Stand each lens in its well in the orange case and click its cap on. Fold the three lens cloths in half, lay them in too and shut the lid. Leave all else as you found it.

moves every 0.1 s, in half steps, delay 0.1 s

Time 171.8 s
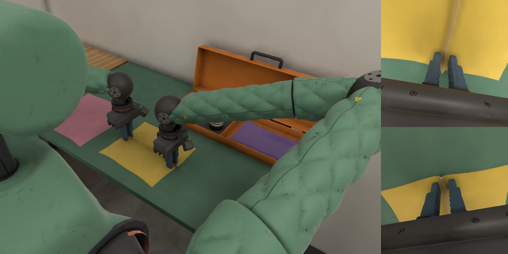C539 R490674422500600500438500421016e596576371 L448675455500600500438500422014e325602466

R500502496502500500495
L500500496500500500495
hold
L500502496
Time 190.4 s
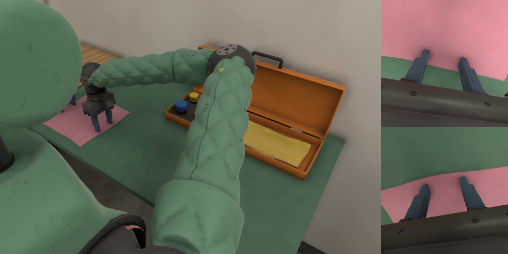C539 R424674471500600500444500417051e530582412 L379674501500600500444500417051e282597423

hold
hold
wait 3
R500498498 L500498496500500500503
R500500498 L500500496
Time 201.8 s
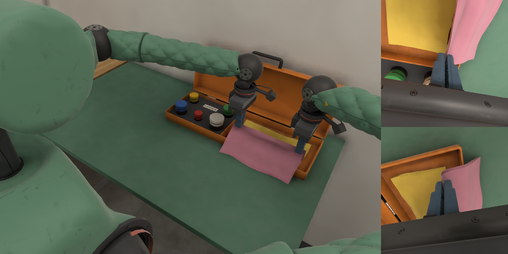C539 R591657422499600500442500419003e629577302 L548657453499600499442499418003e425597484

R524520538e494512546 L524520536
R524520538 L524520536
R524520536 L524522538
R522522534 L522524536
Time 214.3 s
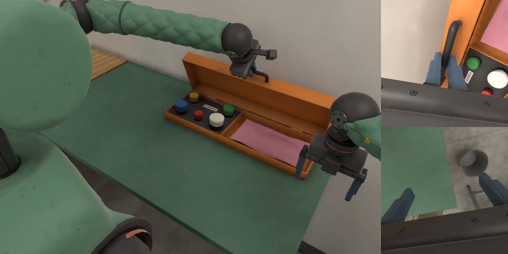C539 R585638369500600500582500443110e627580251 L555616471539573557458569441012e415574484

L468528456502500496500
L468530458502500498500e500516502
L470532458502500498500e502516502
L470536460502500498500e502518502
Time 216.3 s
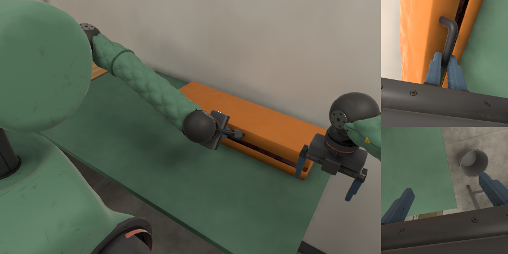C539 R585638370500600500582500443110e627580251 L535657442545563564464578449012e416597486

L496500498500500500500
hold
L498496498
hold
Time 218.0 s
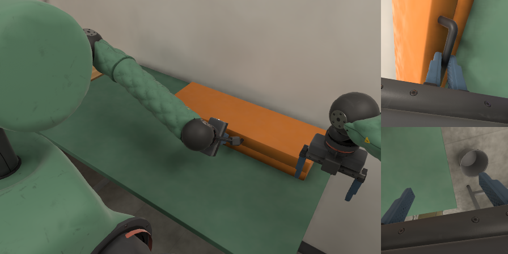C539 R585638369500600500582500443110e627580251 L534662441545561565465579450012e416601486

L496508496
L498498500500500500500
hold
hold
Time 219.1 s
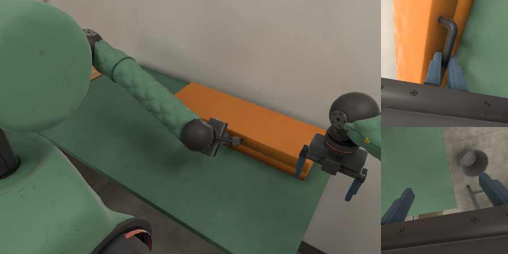C539 R585638370500600500582500443110e627580251 L534662441545561565465579450017e416601486

hold
hold
L494494496
L490488490
L484480482
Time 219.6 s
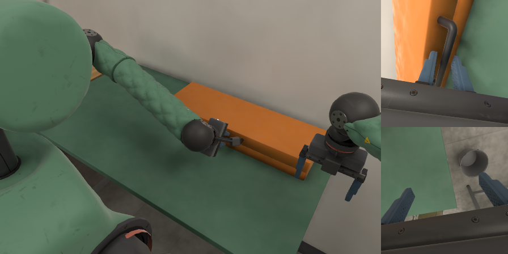C539 R585638369500600500582500443110e627580251 L534662441545561565465579450026e416601486

L480474476500500502509
L472464472498500502500
L466452470494500504529
Re502500508 L460444482490500506500e472466504
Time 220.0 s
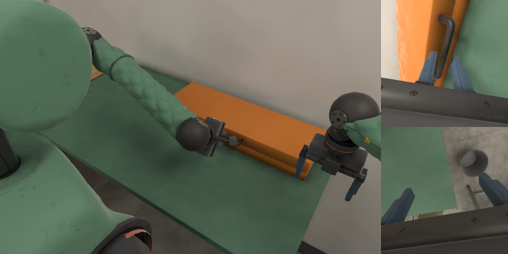C539 R585638369500600500582500443110e627580251 L530657436545562565465579450026e416599486

L456440494486500510540e458460504
L456440502482500512540e448462504
L456442504482500512540e448464502
L456442504482500512540
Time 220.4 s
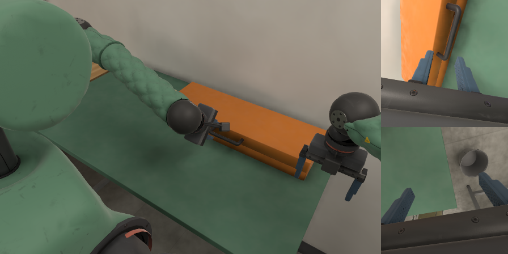C539 R585638369500600500582500443110e627580251 L522646434541570559460571443049e408591487

L458442504484500512539
L464452502486500510500
L472458502488500508504
L480472500492500506500
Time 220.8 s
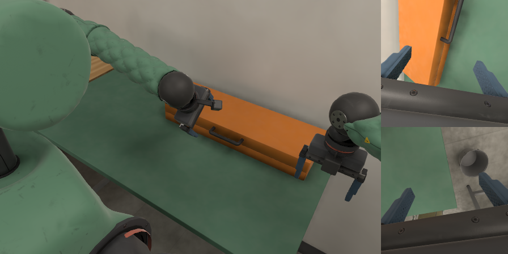C539 R585638369500600500582500443110e627580251 L514635435535579550455561435106e398584487

L486482502496500504500
hold
L496496500
hold
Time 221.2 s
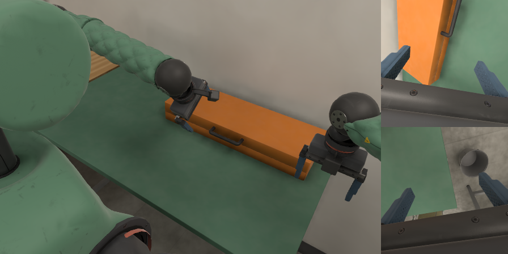C539 R585638369500600500582500443110e627580251 L512631435533582547453557433110e394582486

hold
hold
hold
hold
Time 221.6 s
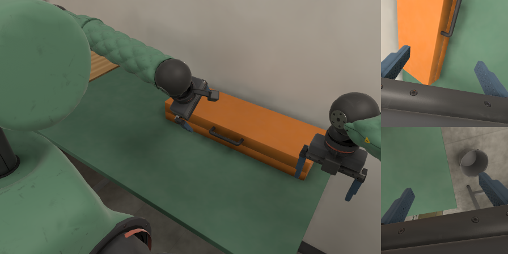C539 R585638369500600500582500443110e627580251 L512631435533582547453557433110e394582486

hold
hold
hold
hold
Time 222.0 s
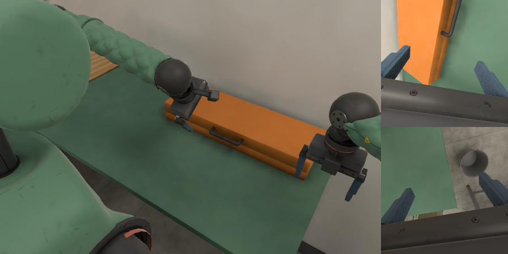C539 R585638369500600500582500443110e627580251 L512631435533582547453557433110e394582486

done
